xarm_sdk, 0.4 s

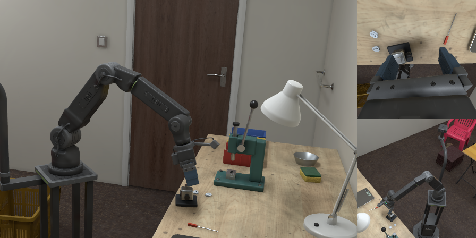R 478 258 114, 27 18 -94, 83 -54 14, 94. Camera 1647 -599 699, -80 54 -26, 54 84 6
arm.set_servo_cartesian([477.7, 257.7, 114.0, 171.8, -17.3, 59.1])
arm.set_gripper_position(850)

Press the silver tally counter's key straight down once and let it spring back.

arm.set_servo_cartesian([454.6, 242.9, 181.6, 171.7, -17.4, 59.1])
